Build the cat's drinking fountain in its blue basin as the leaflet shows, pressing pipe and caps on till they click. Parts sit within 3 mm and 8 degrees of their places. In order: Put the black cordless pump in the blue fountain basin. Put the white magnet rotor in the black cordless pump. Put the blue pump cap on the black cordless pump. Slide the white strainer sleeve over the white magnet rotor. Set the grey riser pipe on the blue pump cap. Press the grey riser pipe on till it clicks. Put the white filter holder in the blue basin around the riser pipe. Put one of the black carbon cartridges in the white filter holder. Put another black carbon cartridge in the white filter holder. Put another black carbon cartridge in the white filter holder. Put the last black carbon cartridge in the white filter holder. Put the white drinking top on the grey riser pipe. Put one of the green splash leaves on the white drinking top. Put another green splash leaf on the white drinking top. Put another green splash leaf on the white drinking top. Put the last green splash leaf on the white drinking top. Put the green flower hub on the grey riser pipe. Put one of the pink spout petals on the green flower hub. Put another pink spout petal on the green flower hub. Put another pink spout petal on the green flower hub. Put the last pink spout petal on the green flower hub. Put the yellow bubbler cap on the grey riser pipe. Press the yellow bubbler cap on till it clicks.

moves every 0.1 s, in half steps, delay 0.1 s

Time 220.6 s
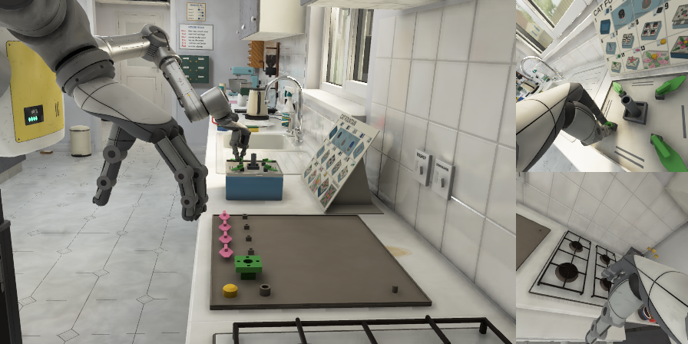C515 R468543382500600500597500475104t509490633i525612635m506613635r489613631e359480371 L485589646498600505436503423000t517460634i518441635m507451567r489454560e405494668

Lt498486495
Lt498486495
L498502502t498486495
Lt498486495
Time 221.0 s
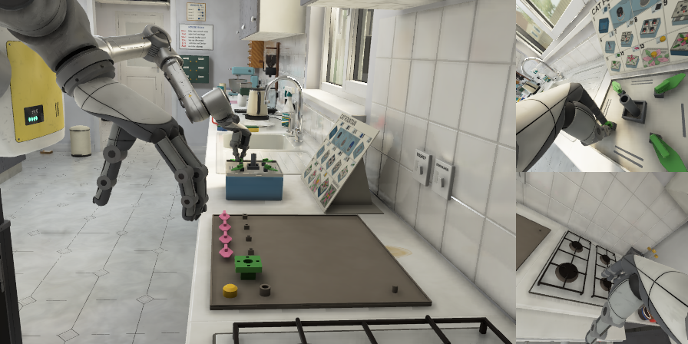C515 R468543382500600500597500475104t509490633i525612635m506613635r489613631e359480371 L485589646497600506436503423000t517460634i518441635m507451567r489454560e406494667

Lt499489497i502510497
Lt500496499i501504499
L498500502t500501500i500499500
hold
Lt500501500
Lt500501500i500499500
Lt499503500i499497500
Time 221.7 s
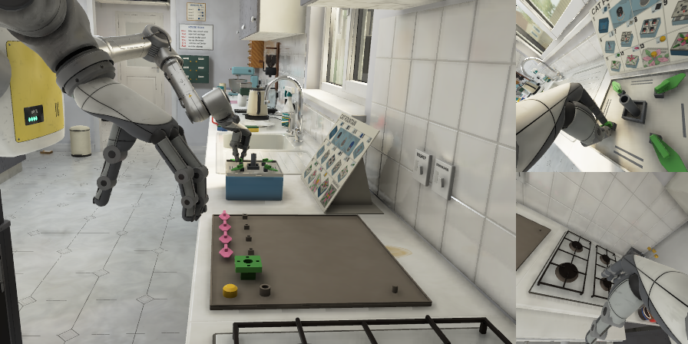C515 R468543382500600500597500475104t509490633i525612635m506613635r489613631e359480371 L485589646497600506436503423000t517462634i518439635m507451567r489454560e406494667

Lt499506500i499492500m500501503r500501503
Lt499507500i499491500m500501505r500502506
L498498500t499504500i499494500m500501508r500503507
Lt500501500i500499500m500500505r500501506
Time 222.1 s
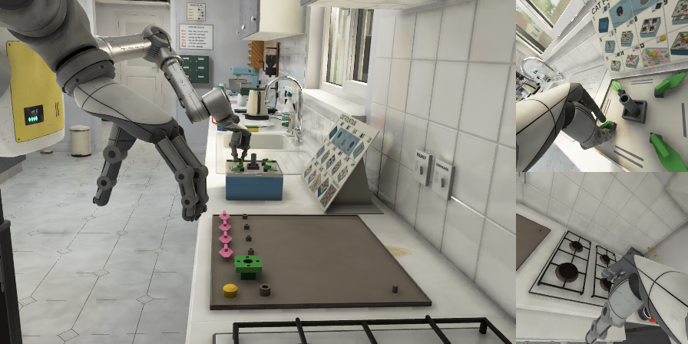C515 R468543382500600500597500475104t509490633i525612635m506613635r489613631e359480371 L485589647497600506436503423010t516468634i517431635m507452572r489456565e406494667

Lt500499500i500501500m499499504r500500504
Lm499500502r500500503
Lm500500502
Lm500500502
L498496502m500500502
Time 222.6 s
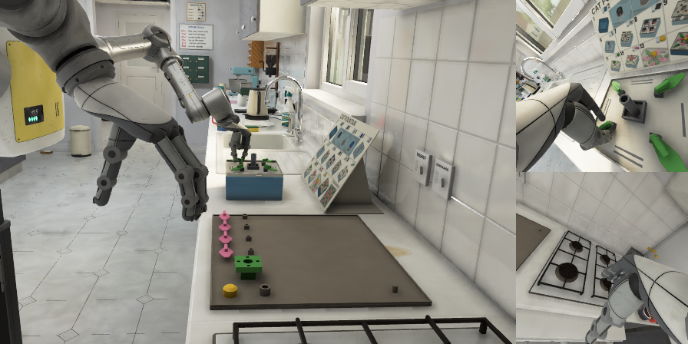C515 R468543382500600500597500475104t509490633i525612635m506613635r489613631e359480371 L485589646497600506436503423010t516468634i517431635m507452577r489457571e406494667

L498490502m500500502
L498468500498500498500m500500502
L498446500496500497500
L496438501492500497500
